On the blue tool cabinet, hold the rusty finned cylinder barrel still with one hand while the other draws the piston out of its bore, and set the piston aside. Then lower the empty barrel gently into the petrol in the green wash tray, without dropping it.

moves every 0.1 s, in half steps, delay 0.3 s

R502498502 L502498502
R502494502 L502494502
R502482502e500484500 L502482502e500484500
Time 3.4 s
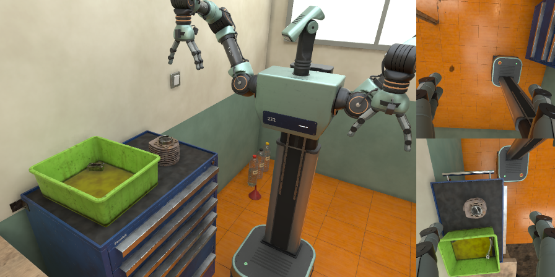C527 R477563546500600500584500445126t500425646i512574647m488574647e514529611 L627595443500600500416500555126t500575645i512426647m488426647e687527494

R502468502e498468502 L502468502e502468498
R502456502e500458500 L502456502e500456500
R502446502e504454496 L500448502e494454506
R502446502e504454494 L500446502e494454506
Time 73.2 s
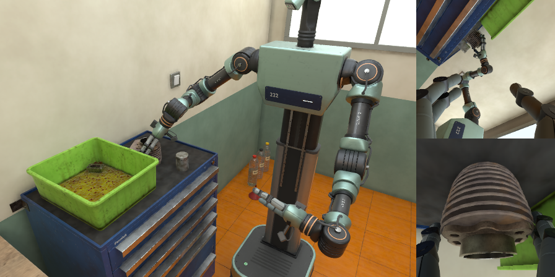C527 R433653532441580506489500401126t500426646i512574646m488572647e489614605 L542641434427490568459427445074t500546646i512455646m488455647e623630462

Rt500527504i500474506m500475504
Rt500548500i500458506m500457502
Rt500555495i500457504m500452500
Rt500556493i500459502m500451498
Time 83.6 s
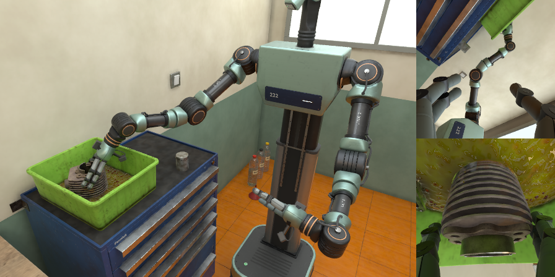C527 R389651478439577481530500405126t500424646i512574646m488574647e484613542 L542641434427490568459427445074t500546646i512455646m488455647e623630462

R504412500
R502404502
R502406502
R502428502
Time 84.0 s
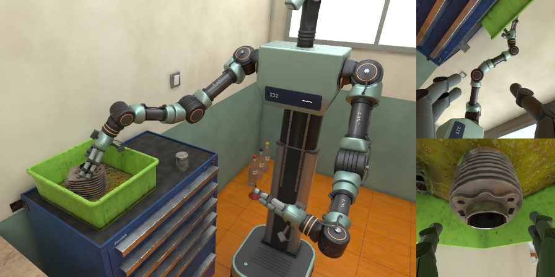C527 R389638478439577480531500405126t500425645i512573647m488574647e482610542 L542641434427489568459427445074t500546646i512455646m488455647e623630462

R504458500
R502480502
R502492500
hold
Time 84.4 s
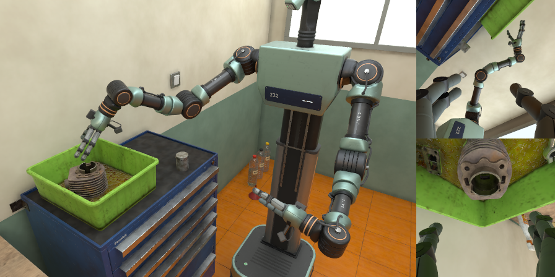C527 R388620478439577480530500405126t500425645i512573647m488574647e479604540 L542641434427489568459427445074t500546646i512455646m488455647e623630462

R504498502
hold
hold
hold
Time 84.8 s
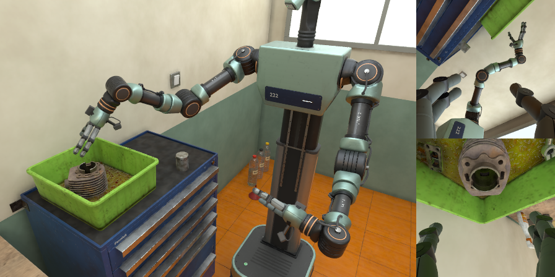C527 R388618478439577481530500405126t500425645i512573647m488574647e479603539 L542641434427490568459427445074t500546646i512455646m488455647e623630462

hold
hold
hold
hold
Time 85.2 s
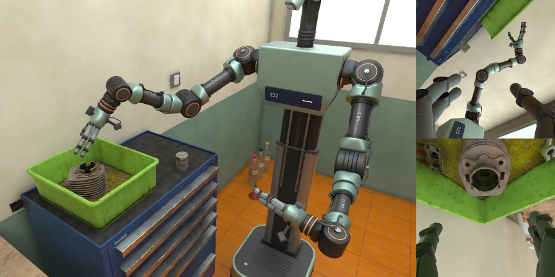C527 R389618478439577481530500405126t500425645i512573647m488574647e479603540 L542641434427490568459427445074t500546646i512455646m488455647e623630462

hold
hold
hold
hold
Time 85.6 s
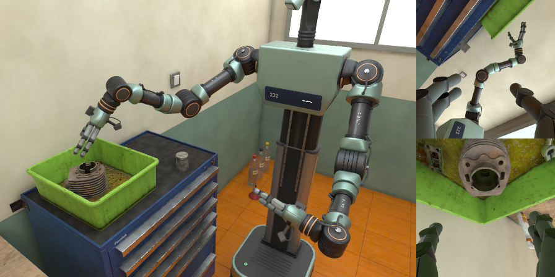C527 R388618478439577481530500405126t500425645i512573647m488574647e479603540 L542641434427490568459427445074t500546646i512455646m488455647e623630462

hold
hold
hold
hold
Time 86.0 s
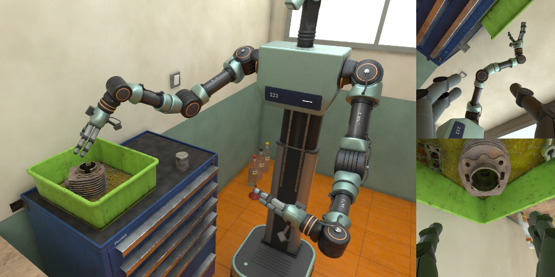C527 R388618478439577481530500405126t500425645i512573647m488574647e479603540 L542641434427490568459427445074t500546646i512455646m488455647e623630462

hold
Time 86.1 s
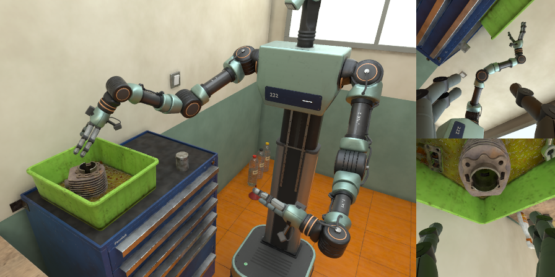C527 R388618478439577481530500405126t500425645i512573647m488574647e479603540 L542641434427490568459427445074t500546646i512455646m488455647e623630462

hold
hold
hold
hold
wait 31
done
